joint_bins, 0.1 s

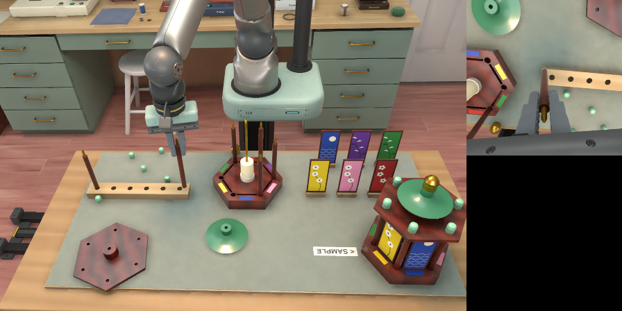R joints 15 20 -9 106 4 54 -36, 482 -181 190, 0 0 -100, 17 -98 0, 11. Torso joints 519. Camera 1188 8 820, -74 -6 -67, -5 100 -4

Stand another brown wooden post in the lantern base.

120 126 131 130 127 127 139 0 128
